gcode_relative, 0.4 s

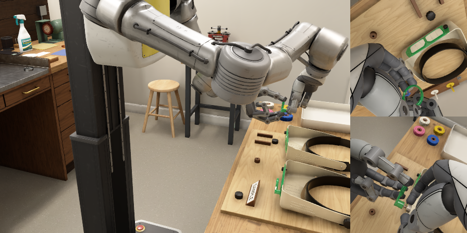R 548 13 1052, -25 -31 -92, -9 95 -30, 7, tips 17 34 123, 18 67 124, 7 47 77, -11 44 68. L 518 44 1054, 100 7 -5, 4 10 99, 29, tips 14 -25 134, 26 -70 135, 8 -70 135, -11 -47 60. Base. Camera 571 -1009 1466, -33 85 -40, 93 36 0

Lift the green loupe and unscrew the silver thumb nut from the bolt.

T1 G91 G1 X-0.4 Y-1.3 Z0.2 A-14.5 B-0.4 C1.7 S0.1
T1 M100 (thumb) 0.4 6.2 -1.0
T1 M100 (index) 0.0 -4.4 -0.5
T1 M100 (middle) 0.3 -0.5 1.7
T1 M100 (ring) 0.0 -0.2 1.7
T2 G91 G1 X2.4 Y-4.5 Z18.2 A35.6 B3.2 C-2.8 S14.5
